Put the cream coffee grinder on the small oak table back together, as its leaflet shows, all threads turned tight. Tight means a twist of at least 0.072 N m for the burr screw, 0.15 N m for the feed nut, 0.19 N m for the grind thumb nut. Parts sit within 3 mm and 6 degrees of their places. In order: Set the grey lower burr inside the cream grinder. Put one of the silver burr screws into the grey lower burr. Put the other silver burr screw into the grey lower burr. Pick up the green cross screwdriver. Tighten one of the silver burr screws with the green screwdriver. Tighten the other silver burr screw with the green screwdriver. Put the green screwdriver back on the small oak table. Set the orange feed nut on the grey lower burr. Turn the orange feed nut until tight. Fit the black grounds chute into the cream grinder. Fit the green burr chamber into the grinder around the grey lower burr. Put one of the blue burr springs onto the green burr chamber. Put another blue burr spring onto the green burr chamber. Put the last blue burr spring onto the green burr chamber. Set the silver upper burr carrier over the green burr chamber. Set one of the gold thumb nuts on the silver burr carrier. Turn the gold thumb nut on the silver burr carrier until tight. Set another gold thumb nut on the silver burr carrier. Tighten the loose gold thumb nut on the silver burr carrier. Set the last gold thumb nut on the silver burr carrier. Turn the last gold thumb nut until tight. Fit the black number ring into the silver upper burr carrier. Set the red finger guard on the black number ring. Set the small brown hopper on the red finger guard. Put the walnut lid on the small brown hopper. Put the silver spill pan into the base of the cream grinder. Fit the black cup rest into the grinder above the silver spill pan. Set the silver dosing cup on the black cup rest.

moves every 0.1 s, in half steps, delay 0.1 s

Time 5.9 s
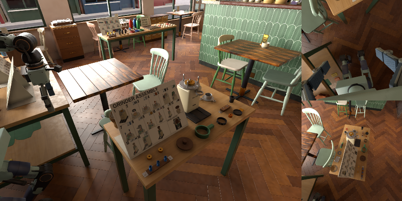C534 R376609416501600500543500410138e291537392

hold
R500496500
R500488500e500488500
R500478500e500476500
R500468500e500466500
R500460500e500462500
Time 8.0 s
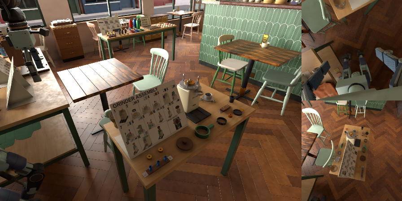C534 R376571416501600500543500410138e291501392

R500462500e500460500
R500464500e500460500
R500466500e500460500
R500476500e500464500
R500488500e500480500
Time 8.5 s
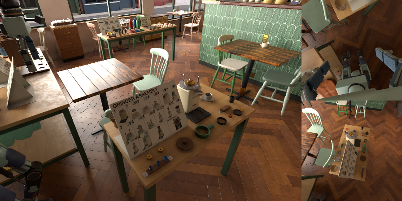C534 R376561416501600501543500410138e291490392

hold
hold
hold
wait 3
B500499501
B500498502
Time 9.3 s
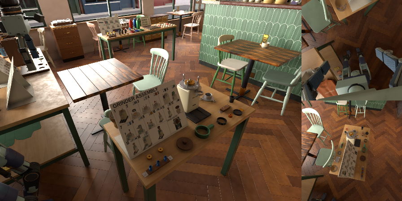C534 R376560416501600501543500410138e291488392

B500496502
B500495503
B500494504
B501493504
B501491505
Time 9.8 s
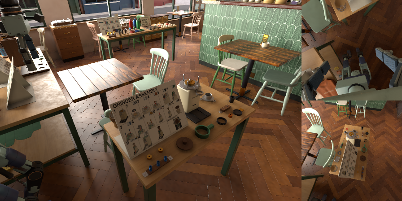C534 R377560415501600500544500410138e292488390

B500490506
B500489507
B501488508
B501487508
B501486509
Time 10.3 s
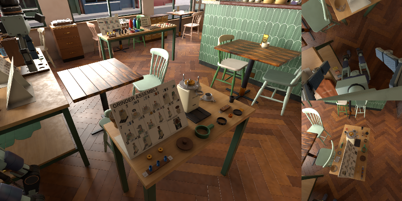C534 R378560413501600500546500411138e295488386

B501485510
B501484510
B500482511
B500481512
B501480512
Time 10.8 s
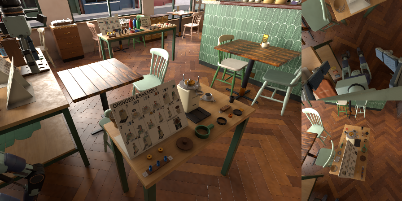C534 R382560409501600500550500413138e299488379

B502479513
B502478514
B501477515
B501476515
B501475516
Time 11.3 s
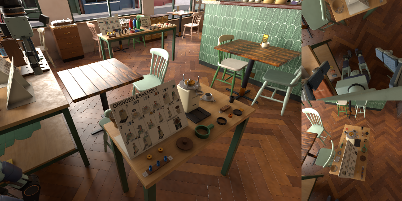C534 R386560405501600500554500416138e305488370

B501474516
B502473517
B502473517
B502472518
B501470519
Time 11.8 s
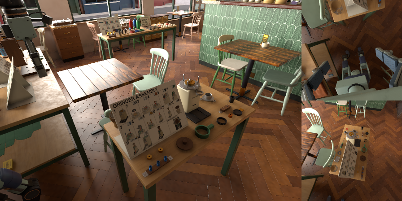C534 R392560399501600501559500419138e313488359

B501469519
B502469519
B502469520
B502468521
B502467521
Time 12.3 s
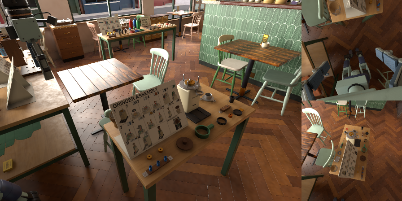C534 R399560393500600501565500424138e323488348

B502466521
B502465522
B502464522
B502464523
B503464523
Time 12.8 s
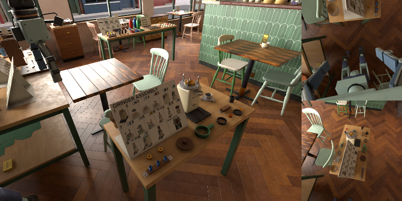C534 R407560387500600501571500430138e336488336

B503463523
B502462524
B502462524
B502461524
B502461524
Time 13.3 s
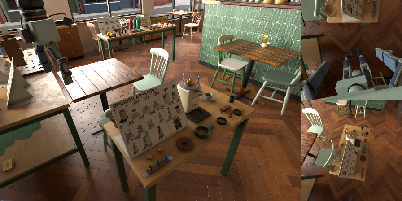C534 R417560382500600501577500437138e350488324

B503461525
B503461525
B503461525
B502460525
B502460525
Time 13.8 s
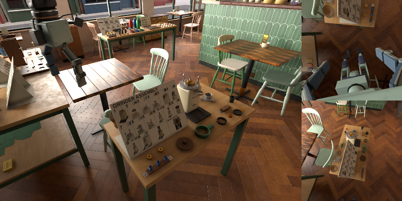C534 R428560377500600501583500444138e367488313

B503459526
B503459526
B503459526
B502459526
B502459526
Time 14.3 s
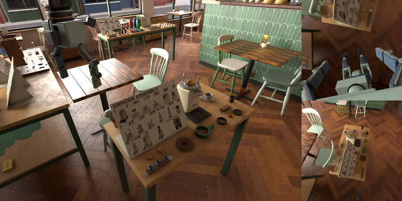C534 R439560373500600501588500453138e385488303

B503459525
B503459525
B503459526
B502460526
B502460526
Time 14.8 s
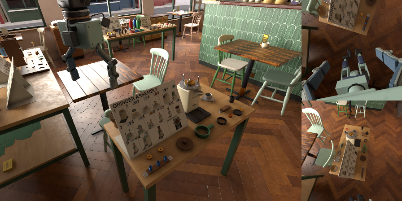C534 R451560370500600501592500462138e404488295

B503460525
B503459525
B502460525
B502461525
B503461525
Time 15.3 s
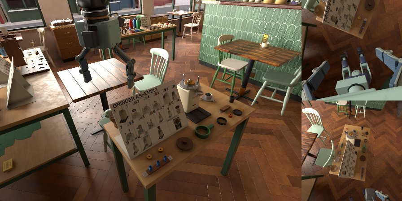C534 R463560368500600501596500471138e424488289

B503461524
B502461524
B502462524
B502462524
B503464523
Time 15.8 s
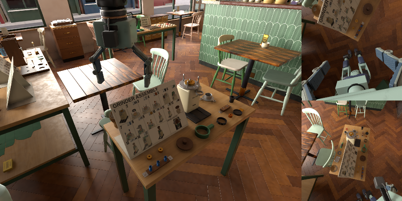C534 R475560368500600501598500480138e443488285

B503464523
B502464523
B502464522
B502465522
B502466522
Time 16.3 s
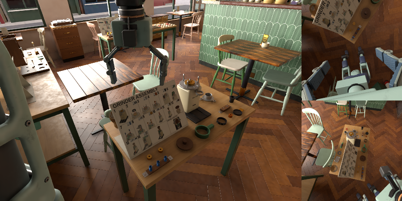C534 R486560368500600501599500489138e462488284

B502467521
B502468520
B502469520
B502469520
B501470519
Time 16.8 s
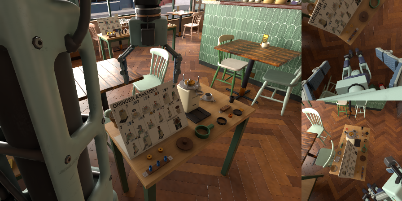C534 R495560370500600501600500497138e478488283

B501470518
B502471518
B502472517
B502473517
B501474516
